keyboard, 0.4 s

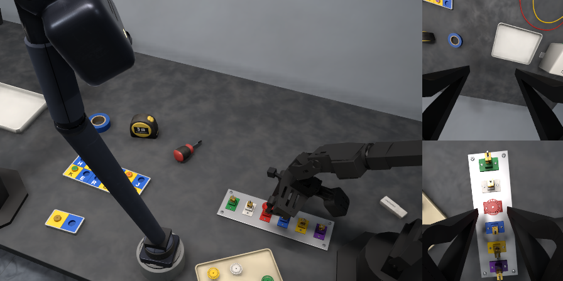R 137 827 596, -34 93 17, 41 -1 91, 42. L -484 592 974, -1 100 -3, -98 0 21, 66. Camera 1686, 0 72 69, 100 0 0

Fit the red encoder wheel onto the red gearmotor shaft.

R> a5 r68 w5 i1 j1 x1
